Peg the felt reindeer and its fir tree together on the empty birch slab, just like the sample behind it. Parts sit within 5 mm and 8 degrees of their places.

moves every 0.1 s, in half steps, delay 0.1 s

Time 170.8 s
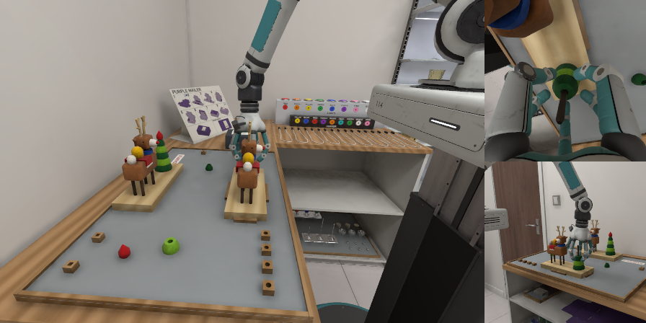C523 R504572424502599487481513597054t500465647i532490646m520528647r479528646l467489647e546424400

R502428498
R498412500t500502500i499500500m499498500r501499500l502501500
R482408504
R462416502t500505498i494502498m495494498r504494498l507502498
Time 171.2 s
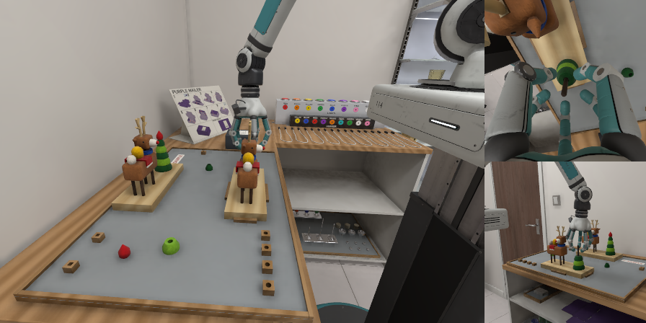C523 R503558424502599487481513597053t500466647i532490646m520528647r480528646l467489647e552416395

R435444482502500500500t500501500i499500500m499499500r501498500l501500500
R420474454t500503499i497501499m497497499r502497499l504501499
R418496432504500500500t500499501i501499501m501502501r499501501l498500501
R423508422
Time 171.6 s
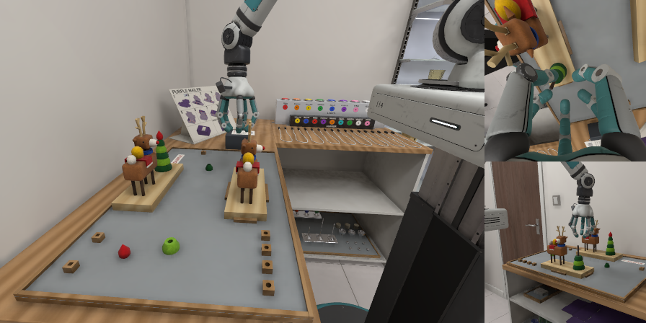C523 R491546420502599488481512597045t500469646i529490645m518524646r482525646l471490646e552413389

R430512417504500502500
R436514414504500502500m501501500
R442514410504500502500
R446516409504500502500
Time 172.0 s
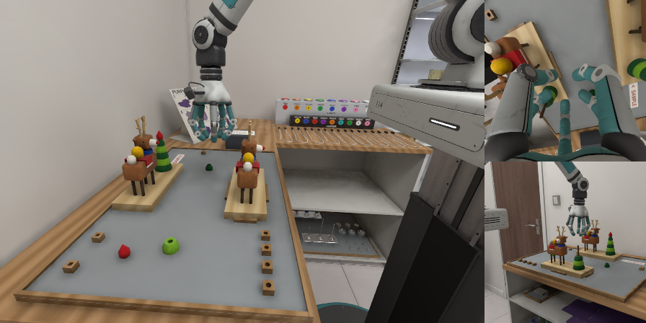C523 R473549400502600492481508598047t500468647i530490646m518526647r481525646l470491647e542417379

R451516405504500502500
R455516403504500502500
R461514400504500502500
R467514398
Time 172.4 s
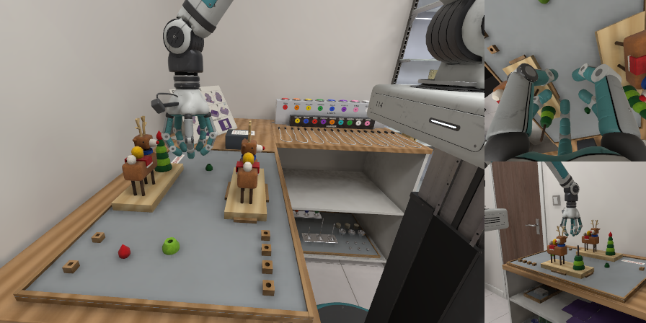C523 R462553379501600496481505598048t500468647i530490646m519526646r481525646l470491647e535421369

R472516397504502500500
R476518397504500500500
R486524396504500502500
R497532401
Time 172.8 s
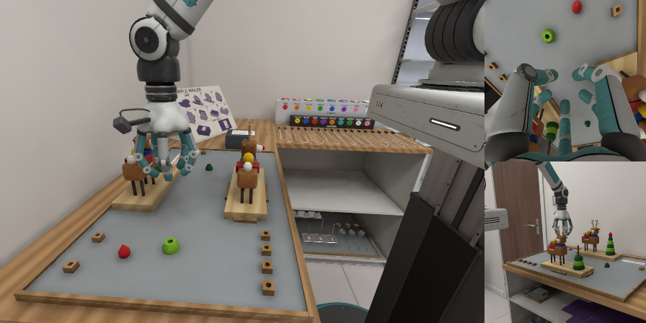C523 R457556359501600498481502598048t500468647i530490646m519526646r481525646l470491647e532425360

R518548421502500502500
R533566447
R527578474
R513582493
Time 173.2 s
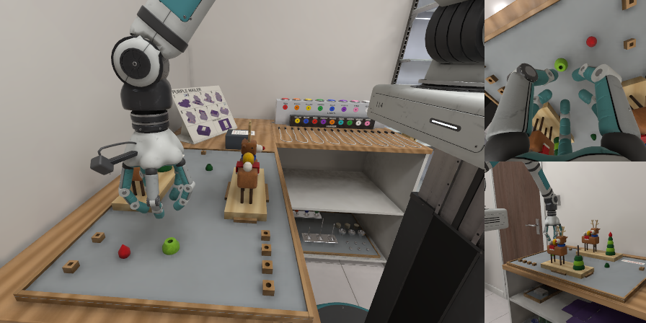C523 R460569341500600501481499598048t500468647i530490646m519526646r481525646l470491647e527432350

R504570502
R502550502
R502524502
hold
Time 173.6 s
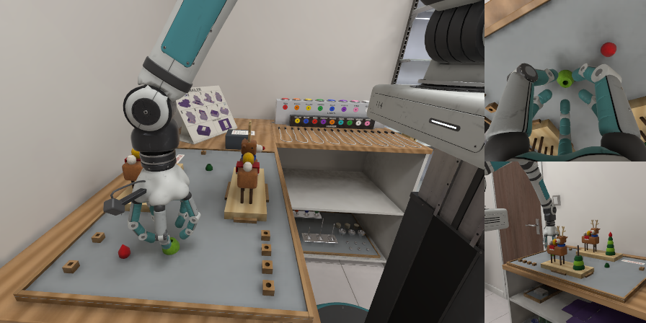C523 R460582341500600500482500598048t500468647i530490646m519526646r481525646l470491647e522439349

hold
R502498502
hold
hold
hold
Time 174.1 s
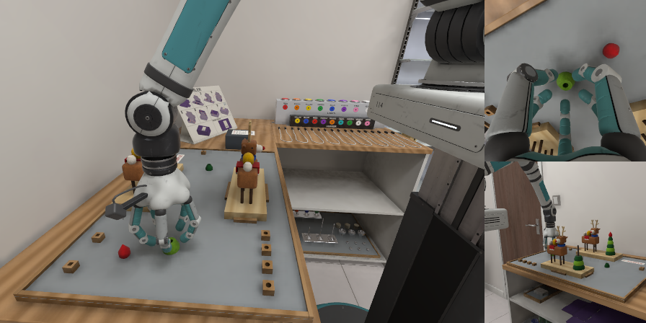C523 R460583341500600500481500598048t500468647i530490646m519526646r481525646l470491647e522439349

R502498504
hold
hold
hold
R504506502
